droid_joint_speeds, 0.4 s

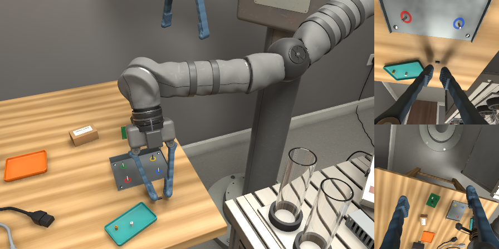R joints 99 39 -80 122 -118 124 -138, 397 -125 283, 0 0 -100, 0 100 0, 124. L joints 62 -8 -48 40 53 -117 133, 700 74 33, 20 35 -91, -87 50 0, 15. Camera 1004 431 561, -60 -54 -59, -67 75 0

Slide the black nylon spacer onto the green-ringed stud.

[0.00, 0.00, 0.00, 0.00, 0.00, 0.00, 0.00, 0.00, 0.00, -0.02, -0.02, -0.06, -0.03, 0.08, -0.03, 0.88]
